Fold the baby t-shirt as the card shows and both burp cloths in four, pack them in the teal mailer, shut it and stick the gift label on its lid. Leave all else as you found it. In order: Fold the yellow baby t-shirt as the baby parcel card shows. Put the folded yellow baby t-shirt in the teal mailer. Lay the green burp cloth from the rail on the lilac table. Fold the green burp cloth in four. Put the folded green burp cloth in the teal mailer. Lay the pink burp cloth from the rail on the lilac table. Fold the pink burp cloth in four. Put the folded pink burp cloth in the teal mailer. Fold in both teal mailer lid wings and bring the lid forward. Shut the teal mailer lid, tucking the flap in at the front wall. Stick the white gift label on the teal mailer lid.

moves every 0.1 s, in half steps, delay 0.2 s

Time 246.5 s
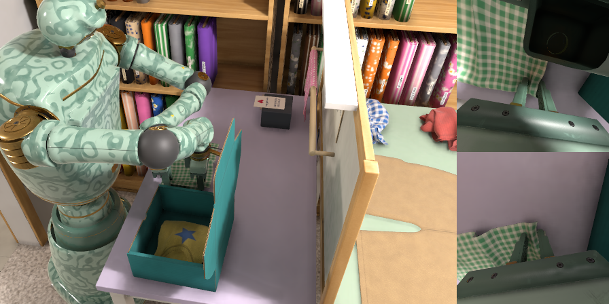C541 R480735475500600500493500400015e463644414 L453736475508600500493500400017e476685542

L500504500500500500500
R499506499499500499495 L500504500500500500493
hold
hold
hold
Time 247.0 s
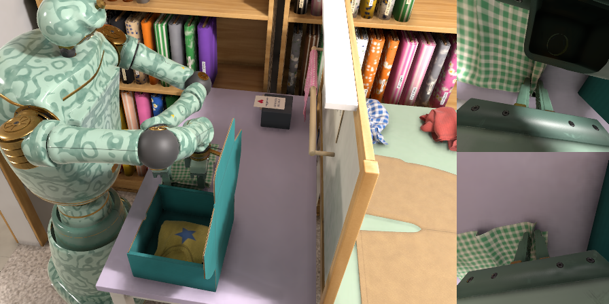C541 R480735475501600500493500400011e463644414 L453736475507600500493500400013e476685542

R500504497499500501497 L499504499500500500494
hold
hold
R499506499
hold
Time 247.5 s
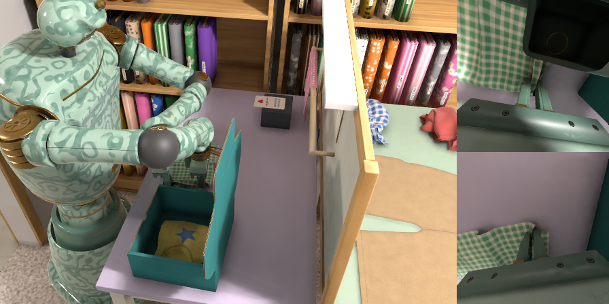C541 R480735475500600500493500400005e463644414 L453736475507600500493501400011e476684542

L499504501500500500504
R499504499
hold
hold
hold
R499506499
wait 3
R499504499 L500506500
hold
L499504501
R499506499
hold
hold
R499504499
hold
hold
R499506499
hold
hold
R499504499
hold
hold
R499506499
hold
hold
R499504499
hold
hold
R499506499
hold
hold
R499504499
hold
hold
R499506499
hold
hold
R499504499
hold
hold
R499506499
hold
hold
R499504499499500501495 L500504500500500500490
hold
R499506499
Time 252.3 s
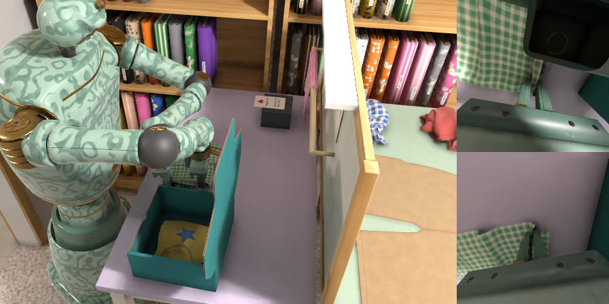C541 R480735475500600500493500400002e463644414 L453736475507600500493501400008e476684542

hold
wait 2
R499498499500500500510
R497498497500500500513
R499496496
R499494496499502499508
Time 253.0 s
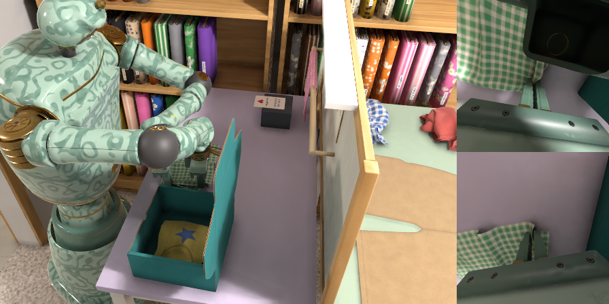C541 R480735474500600500493500400015e463644414 L453736475507600500493500400004e476684542

R499494496501502499500
R497496494504502499508
R496498493504504499500
R493498490504504499508
R494498489506504497500
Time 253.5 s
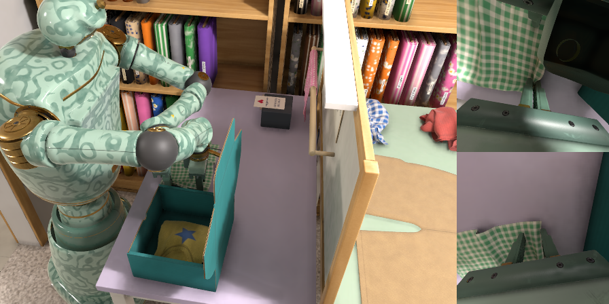C541 R479734473501600502491502400031e462643411 L453736475507600500493501400004e476684542

R494498489507504499507
R494500492506504497500
R494500494504502499500
R497500497503502500500
hold
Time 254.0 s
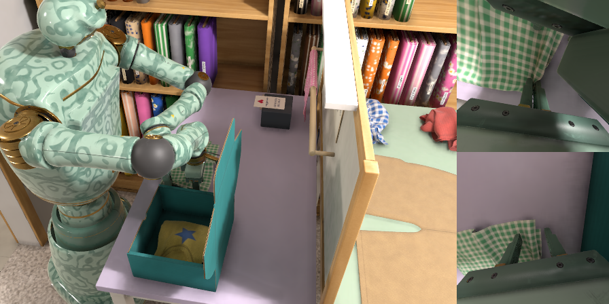C541 R478734471503600507488507401046e461643405 L453736475507600500493500400004e476684542

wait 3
R500502500
R499504501
R499506501
R499506501
R500506500
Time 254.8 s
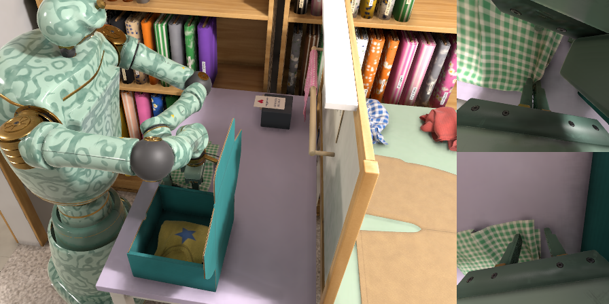C541 R478734471503600507488508401046e461644405 L453736475507600500493501400004e476684542

R500504500
R500506500
R499506501500500500495
hold
R500504506501500499495
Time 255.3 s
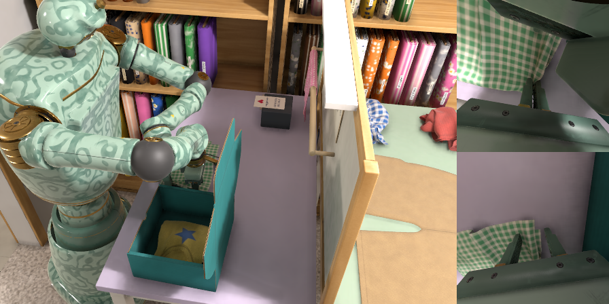C541 R477735470503600506488507401043e461644406 L453736475508600500493501400004e476684542

hold
R499502507503500500495
R499502507
R500504506503500500494
hold
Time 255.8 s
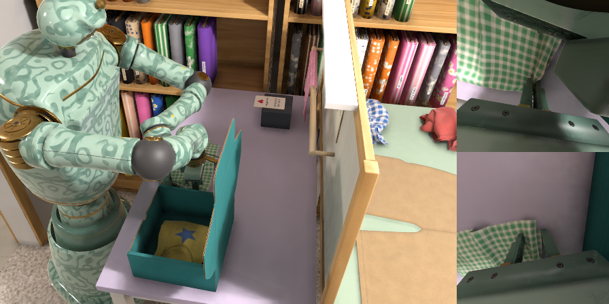C541 R477735471503600507488507401035e461644406 L453736475507600500493501400004e476684542

R501504504501500499495
L499504501
R503502506500500500494
R501504507
R501504504500500500496
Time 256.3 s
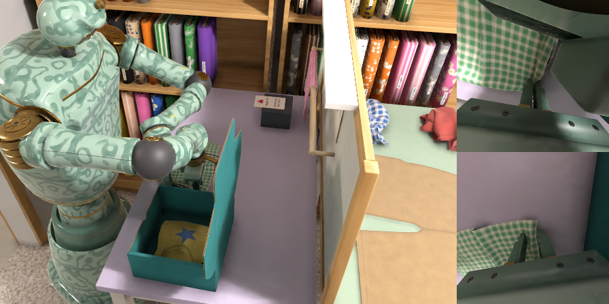C541 R478735472503600507488507401020e461644407 L453736475508600500493501400004e476684542

hold
R501504501500500500495
hold
R500504503500500500495
hold
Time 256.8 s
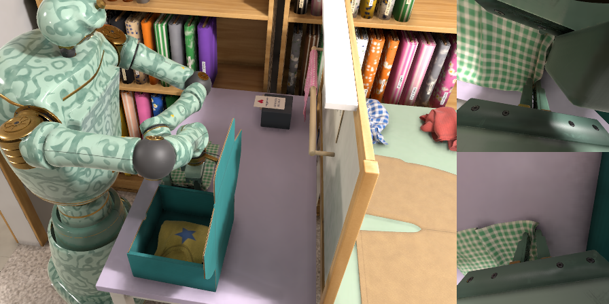C541 R478735473503600507488507401013e462645407 L453736475508600500493500400004e476684542

R500504503
hold
R500504503500500500494
R501504504
hold
R501504501
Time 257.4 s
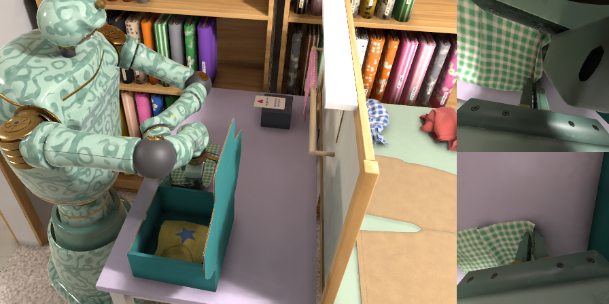C541 R478735473503600507488508401004e462645408 L453736475508600500493500400004e476684542

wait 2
R501502501
L499502501
R501500501 L500500503
R503496500 L501498501
R504494501 L501496501
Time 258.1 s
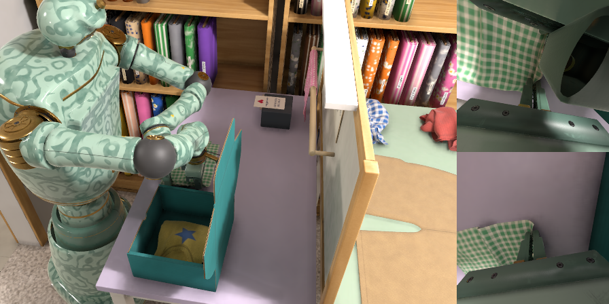C541 R478735474503600507488508401004e462645408 L453736475508600500493501400004e476684542

R504492501 L503494503
R506488506 L503488506
R507484510499502501500 L507484510499502501500
R513478516496502504500 L511476514
R518474518496500504500 L517470520500502500500
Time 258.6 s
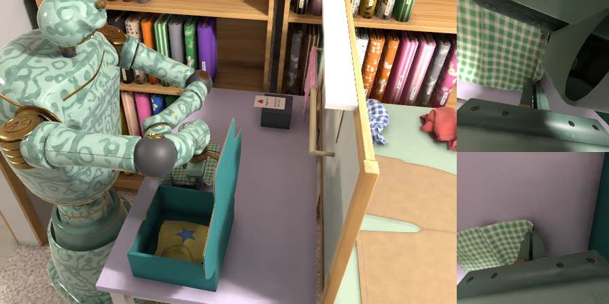C541 R479733475503600507488508401003e462644409 L454734476507600500493500400004e477682544

R523466523496500504500 L520464526500502500500
R523462523496500504500 L521462527500504500500
R524460524497500506500 L521458527
R524458524497500506500 L521456527500504500500e507470533
R520456520496500507500 L520456526e506472531
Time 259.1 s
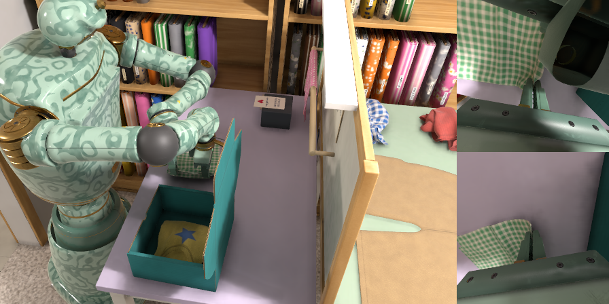C541 R484725480498600503488503401003e463640416 L459726482507600499490500400004e480674551

R517456517494500506500 L517456525501504501500e506470528
R516458513497504503500 L517456523500506500500
R516456510499508499500 L516454518500508500500
R514454509500510497500 L516452518500508497500
R514448509500510497500 L514450520500508497500
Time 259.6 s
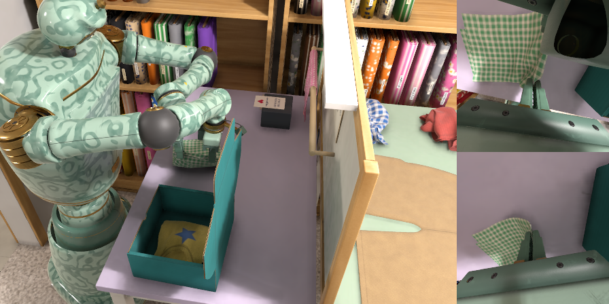C541 R489714484494600501486500401003e463634422 L465714488507600498486499401004e482666558

R513446507500510497500 L514448520500510497500
R513446507500510497500 L514446520501510499500e501464521
R513446507500510497500 L514444517501510499500
R511444506500510497500 L513444516500512497500
R510444504500510497500 L510444513500512497500
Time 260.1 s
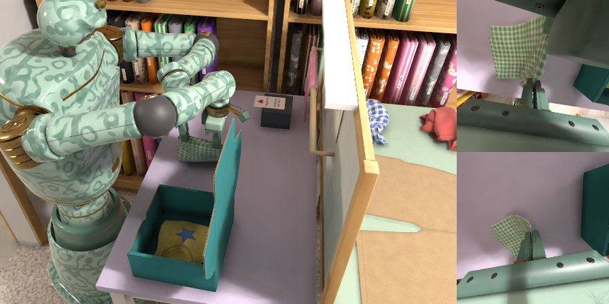C541 R493701486496600501477500403003e461627424 L469701493509600498478500402004e482656564

R508444503500512497500 L508446511500512497500
R507444501499512496500 L506448508501512499500
R503448500499512496500 L503448506501512499500e499466504
R501448499501514496500 L500446500500514497500e499468496
R499446493501516496500 L497446497501516496500e499464493
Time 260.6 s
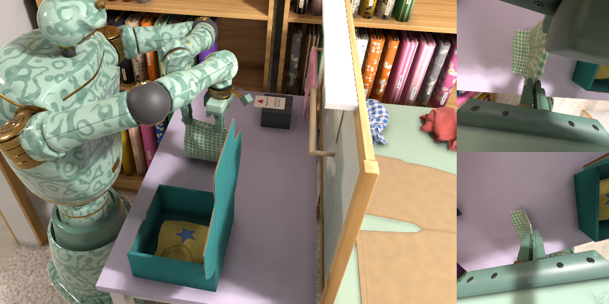C541 R495686487499600501467501405003e458619425 L472687496511599497468500405004e482645567

R497444486501516496500 L496444493501518496500
R492444480500518494500 L496444490501518496500
R490442473500518494500 L496442487501518496500
R489442469501520496500 L494442483503518494500
R485442465501520496500 L494442480503520494500
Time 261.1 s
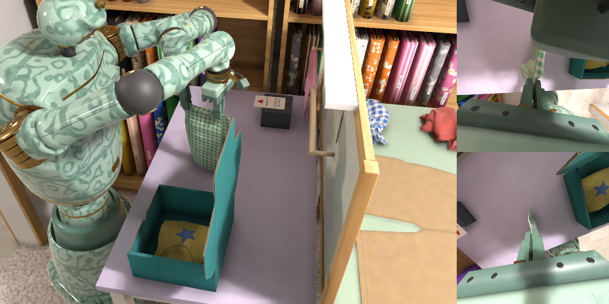C541 R494672484503600502454503411003e454611421 L472672494514599496454503411004e481635564

R485444462500520494500 L493444479501520496500
R482448459500520494500 L493448479500520494500
R482452459501520496500 L493452479500520494500
R483458458503520494500 L494458477501520496500
R483464458501520496500 L494464475501520496500e490466479
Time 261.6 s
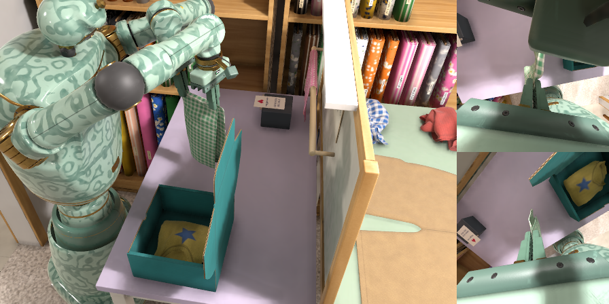C541 R490658475508600502439506421003e447602411 L470658489518598494440506421004e479624559

R483472458500520494500 L494470475501520493500e487462484
R483478460500520494500 L494476477501520493500e492474483
R483484460503520494500 L494482477503520494500e500492475
R485490462503520494500 L496490476503520494500e503500472
R485492459503520494500 L499492473504520493500
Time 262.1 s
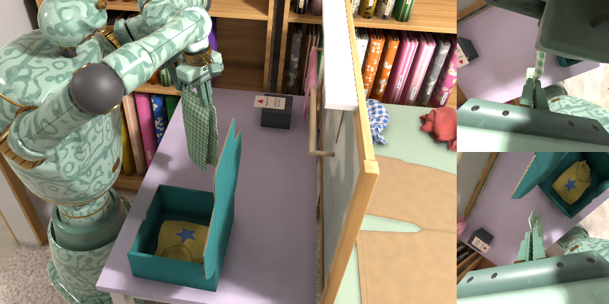C541 R486650464513599502427511433003e440599401 L469650483521597492427511433004e478617553

R483492460503520494500 L497492472504520493500e497490472
R480492460503520494500 L496492470504520493500e494486472
R480494458503522494500 L494492469504520493500e496490470
R479494456504522493500 L499492467503520494500e499498467
R480494458504520493500 L497494466504522496500
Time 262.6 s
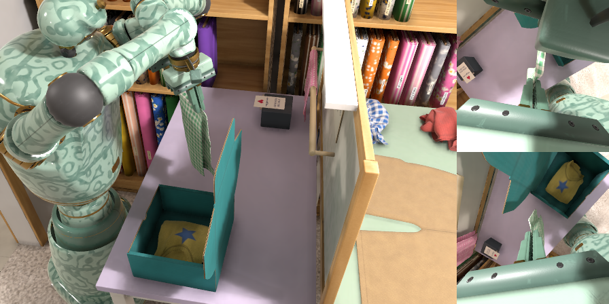C541 R482648454519598503416517448003e433598390 L469648475526596492417518448004e477615545

R480494458504520496500 L497494466506522494500
R480494458504520496500 L499494465504520493500
R480494458503520494500 L499494465504520493500
R480496458503520494500 L499496465504520493500e493494470
R480496460503520494500 L497496466503520494500
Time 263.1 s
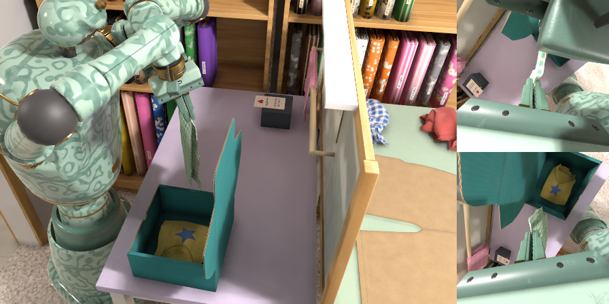C541 R477647443525597503409524465003e424600379 L469647466528595490409524465004e476615536

R482496462503520494500 L497496466503518494500
R485496462503518494500 L497498466503518494500
R485498462504518496500 L499498467503518494500
R485500465504516496500e477522469 L499498467503516494500
R485500465504514496500e479524470 L499500467503514494500
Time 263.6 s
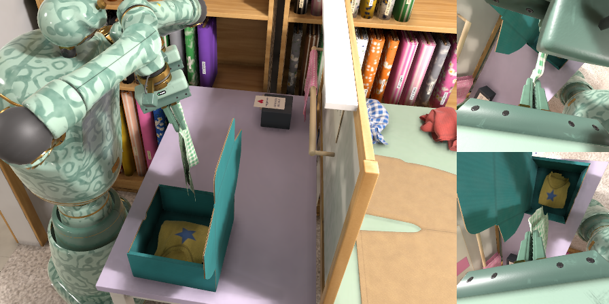C541 R473646433530595501406530482003e416603371 L468646457532594489406529482004e475615528

R485502465503514497500e476522470 L499502465504514496500
R485502462504514496500e476528470 L497502463504514496500
R485502462504512496500e477534469 L499502462506514494500e487496467
R486502460504512496500 L499502462504514493500
R486502463503512497500 L499502462503512494500
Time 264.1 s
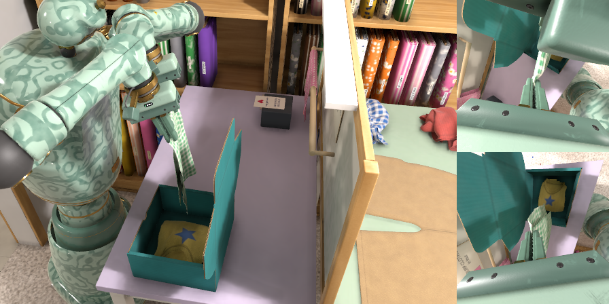C541 R469646423534594501406534496003e410610363 L468646448534593488406533495004e473617518

R485504465503514497500 L497504463503512497500
R487504465504514496500 L501504465504512496500
R489504466504512496500e480534480 L500504466504512496500e489500475
R487504470503510497500e483534480 L500502469503512494500e486498477
R489504475503510497500e482526484 L499502473501512496500
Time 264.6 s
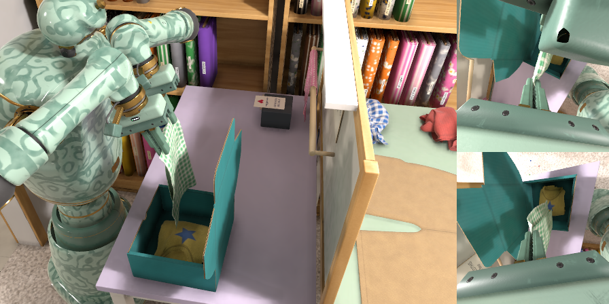C541 R466647413538593500408537508003e403617357 L468647438536592488407537507004e469618510

R493502479503510497500 L500502477503510497500
R494500483501510496500 L499502482503508497500e490500484
R493502487503508497500 L500502486503508497500e492494491
R496500493501506499500 L500500492503508497500e494494497
R499500496501504499500
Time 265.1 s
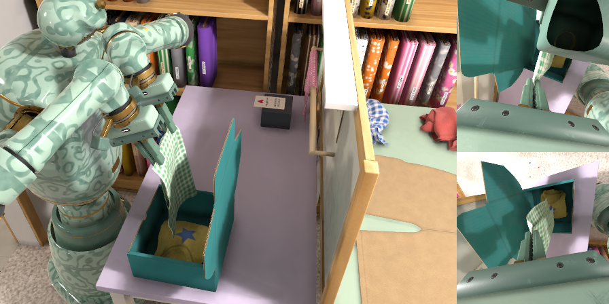C541 R464648407540591499410540517003e398622354 L468648432538592487410539516004e466618505

hold
hold
R499498501
hold
hold
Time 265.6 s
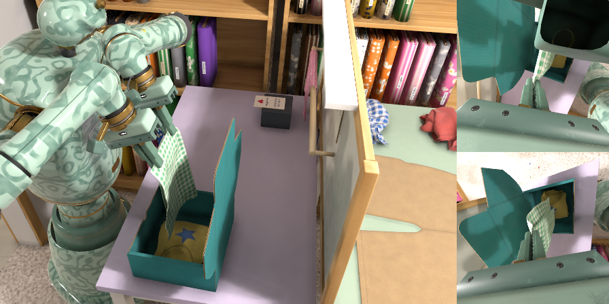C541 R463648406541591499411540519003e398623353 L468648431538592487410540519004e466618505

hold
R499498501
hold
hold
hold
hold
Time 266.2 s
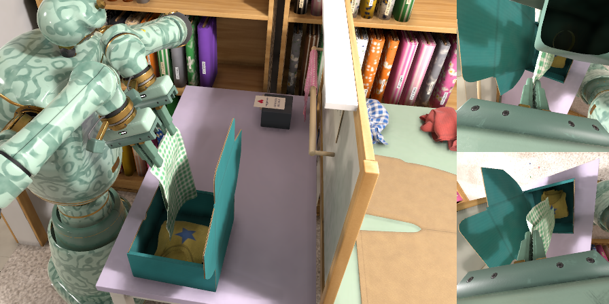C541 R463648406541591499411540519003e398623354 L468648431538592487410540519004e466618505

hold
R497502503 L497502500
R496504501500500503500 L494504500500500503500
R492508500501500504500 L492508500
R489512500501500504500 L489512500500502506500
R486518500500500506500 L486518500500502506500
R484520501501500507500 L486520500500500506500
R484522501501500507500 L486520500500500506500
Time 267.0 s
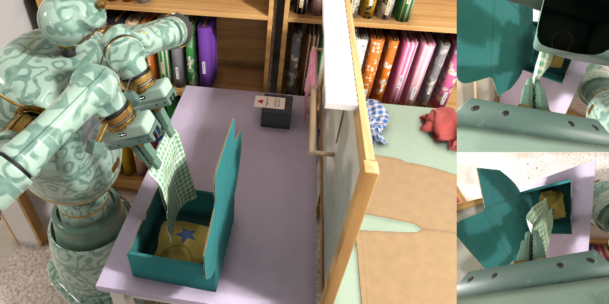C541 R462651406539592500410538520003e397624353 L466651431535593487409537520004e467619505

R484522501501500507500 L483522500501500507500
R483522500501500507500 L483522500501500507500
R483522500503500506500 L483522500501500507500
R484522501501500504500 L484520501
R487520501500500506500 L487520501501502504500
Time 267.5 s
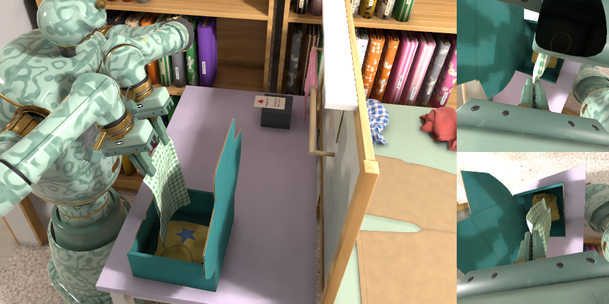C541 R458656406533594501407532520003e396627352 L463656431530594487407532519004e467622504

R489518503500500506500 L490518501500500506500
R489516503500500506500 L490518501500500506500
R490516501501500504500 L487516501500500506500
R489516500501500504500 L487516501501500504500
R490516501501500504500 L490516501501500504500
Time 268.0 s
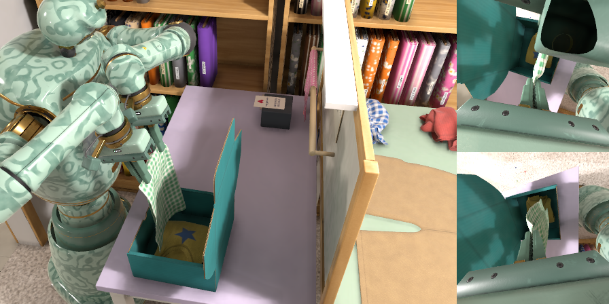C541 R455662407528596501406528520003e395629351 L460662431526596488406528520004e469625504

R490516501500500506500 L490516501501500504500
R492516503500500506500 L492516503501500507500
R492516503501500504500 L493516501
R493514501501500504500 L494516500500500506500
R494514500501500504500 L494514500
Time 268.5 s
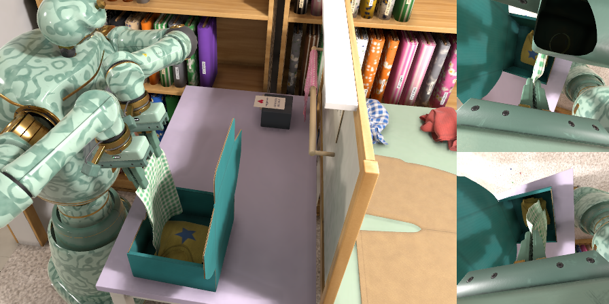C541 R452666407524597502405523520003e395631351 L457666431521597489405523520004e469627504

R500514500 L499514501
R503514500 L503514503e504514499
R506512500500500497500 L506512500500500497500e504518499
R507512499499500496500 L508512500
R508512500 L510512499500502497500
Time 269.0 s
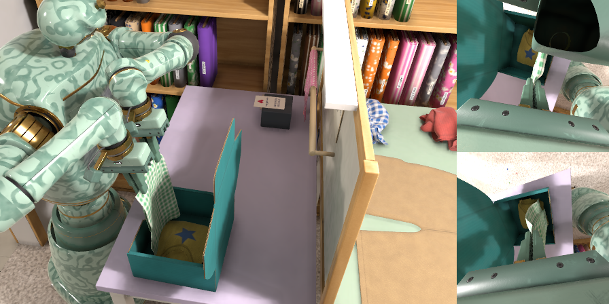C541 R452670407522597503404521521003e395633350 L457670431520597489404522520004e470631504

R510512499500500497500 L511512497500500497500
R513512499500500497500 L513512499499500496500
R513512499499500496500 L513512499
R513512499 L513512499500500497500
R513512499500500497500 L513512499500500497500
